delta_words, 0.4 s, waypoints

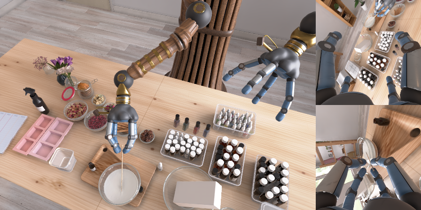R -151 798 385, -1 51 -86, 71 61 35, 25, tips 0 -22 179, 23 0 179, 0 23 179, -22 0 179. L 316 574 473, -60 65 -47, -62 -1 78, 195, tips 0 110 179, 110 0 179, 0 -110 179, -110 0 179. Camera 921, -1 80 60, 100 1 0

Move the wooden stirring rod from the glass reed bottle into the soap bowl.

R right 1 up 32 away 43 close 1t500500500i500500500m500500500r500500500 L right 0 tipaway 0
